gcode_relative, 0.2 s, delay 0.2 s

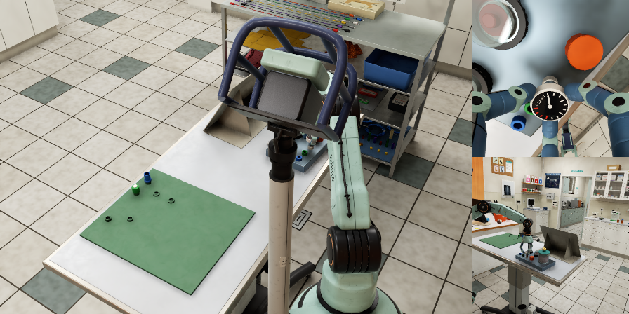R 615 -119 86, 0 -1 -100, -68 -73 0, 33, tips 0 -25 146, 21 12 146, -21 12 146. Base. Camera -760 457 1225, 75 -16 -64, -20 -98 0

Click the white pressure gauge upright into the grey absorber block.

G91 G1 X-0.2 Y-0.1 Z5.7 A0.0 B0.0 C0.0 S18.5
